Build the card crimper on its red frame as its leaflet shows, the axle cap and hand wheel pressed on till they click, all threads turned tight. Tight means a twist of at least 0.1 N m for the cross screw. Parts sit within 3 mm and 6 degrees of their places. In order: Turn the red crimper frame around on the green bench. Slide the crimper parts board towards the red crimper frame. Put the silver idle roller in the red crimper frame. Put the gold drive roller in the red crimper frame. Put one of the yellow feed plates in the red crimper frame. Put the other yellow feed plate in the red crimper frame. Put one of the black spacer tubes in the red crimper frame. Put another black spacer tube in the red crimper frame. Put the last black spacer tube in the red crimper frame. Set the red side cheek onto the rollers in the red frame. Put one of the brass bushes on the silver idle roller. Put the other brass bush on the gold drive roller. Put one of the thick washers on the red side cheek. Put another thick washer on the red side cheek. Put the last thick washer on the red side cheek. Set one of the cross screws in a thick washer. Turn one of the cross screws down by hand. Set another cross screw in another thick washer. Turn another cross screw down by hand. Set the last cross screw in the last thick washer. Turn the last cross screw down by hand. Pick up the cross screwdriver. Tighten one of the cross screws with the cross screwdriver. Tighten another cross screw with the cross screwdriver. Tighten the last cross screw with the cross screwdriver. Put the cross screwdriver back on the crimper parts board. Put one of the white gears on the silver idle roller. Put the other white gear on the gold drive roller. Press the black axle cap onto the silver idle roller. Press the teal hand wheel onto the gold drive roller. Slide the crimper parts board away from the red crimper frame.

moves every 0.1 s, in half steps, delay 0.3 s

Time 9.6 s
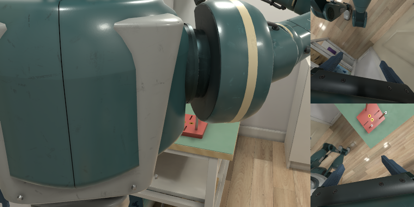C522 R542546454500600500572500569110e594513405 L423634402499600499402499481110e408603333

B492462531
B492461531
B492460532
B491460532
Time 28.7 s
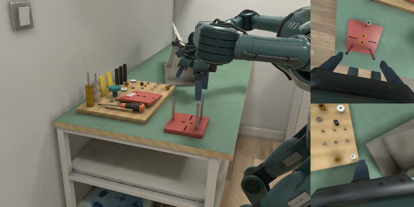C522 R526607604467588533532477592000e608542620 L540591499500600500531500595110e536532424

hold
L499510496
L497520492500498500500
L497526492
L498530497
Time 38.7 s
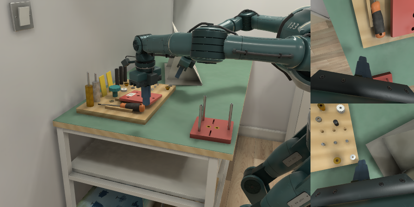C522 R525608604467588534532477592000e608542620 L490603499502600504565496576000e533535437

L494516502
hold
hold
hold
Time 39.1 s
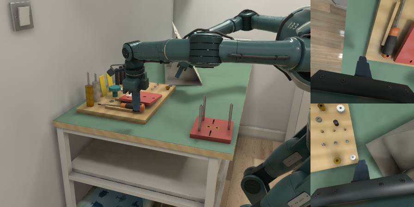C522 R525608604467588534532477592000e608542620 L483608500503600507532493594000e532540442

R494520509 L501522502
R488542518 L502546503500498500500
R485550522497502499500 L502556503
R488544518 L502548503
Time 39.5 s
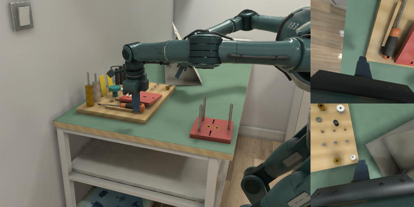C522 R525608604466588533532477592000e608542620 L483609500502600507533493594000e532540443

R494534509 L502536503
R497526499 L501526504
R496516491 L504514509
R495506484 L507506514
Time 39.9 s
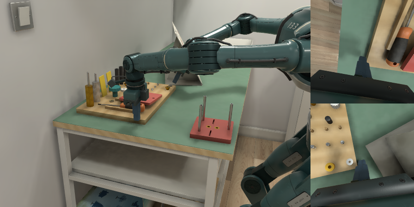C522 R523617608467589533533478592000e606547619 L483619500503600506532493595000e532545444

R495500482 L507500517
R496498479 L509500521
R502498475 L516500521
R512498471 L527500516
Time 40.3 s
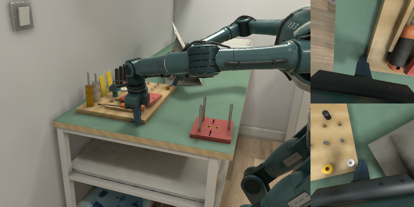C522 R522621607467588533533478592000e605549618 L484623502502600506532493595000e532547446

R529498467 L544500509
R540498462e518490512 L558500505
R546498460 L566500502
R549498461 L568500501
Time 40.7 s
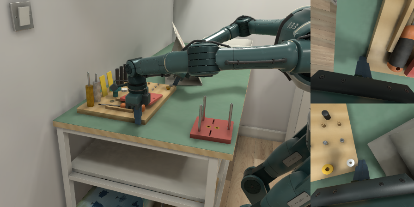C522 R523621606468588535534476591000e605549618 L485623501501600504531496595000e532546445

R550498460 L570500502
R552498459 L571500499e504486466
R552498459 L571500499
R550498460 L571502499
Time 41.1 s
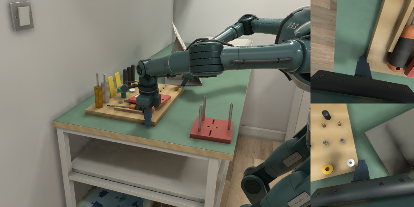C522 R533621603468588535534476591000e611547621 L495623498500600504531496595000e533544436

R550498460 L571502499
R550498460 L571502499
R549498461 L567502499
R544498461 L563502502
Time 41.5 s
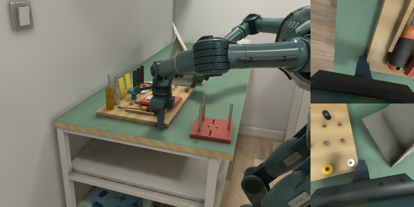C522 R545621599467588536534476591000e617547624 L506623494500600504532496595000e534541428

R533498466 L551502505
R522496471 L540502507
R512498482 L527502504
R506498494 L516502499
